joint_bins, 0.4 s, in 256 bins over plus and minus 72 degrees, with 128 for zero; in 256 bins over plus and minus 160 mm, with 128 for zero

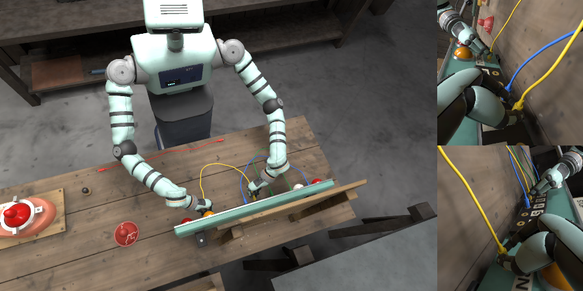R joints 64 27 -38 64 90 -64 -52, 658 -52 56, 47 3 -88, 1 100 3, 1, tips 13 30 103, 13 50 105, 6 38 53. L joints 57 39 -32 69 102 -70 -58, 648 171 56, 44 -2 -90, -3 100 -4, 2, tips 12 -29 104, 13 -49 105, 5 -37 54. Torso joints 218. Base. Camera 810 -135 1128, -37 20 -91, 32 94 8

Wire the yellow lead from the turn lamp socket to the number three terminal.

129 127 128 126 128 128 127 0 128 128 128 128 128 128 128 128 128 128 127 128 127 128 128 127 0 128 125 127 129 131 126 128 128 127 128 128 128 128
